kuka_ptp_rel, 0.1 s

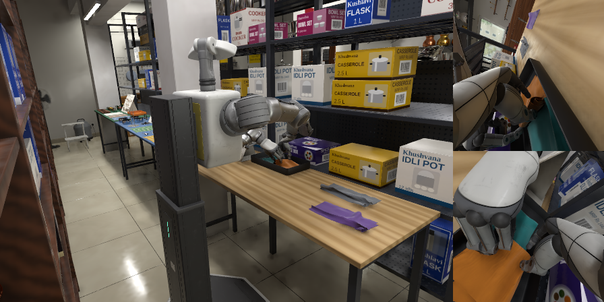R joints 90 -4 -130 28 -11 41 110, 682 220 47, 10 -14 -99, 6 99 -14, 17, tips 15 28 134, 16 75 136, 7 47 80, -11 43 71. L joints 58 70 -96 110 24 0 6, 609 214 42, 50 -12 -86, 0 99 -14, 17, tips 15 -27 134, 16 -74 135, 7 -47 80, -11 -43 71. Torso joints 734. Base. Camera -496 -1018 597, 50 82 -28, 84 -53 -6

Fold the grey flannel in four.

R: PTP_REL {A1 0.26, A2 0.30, A3 0.16, A4 0.83, A5 -0.18, A6 -0.43, A7 0.16}
R: GRIP(16.7)
L: GRIP(16.8)
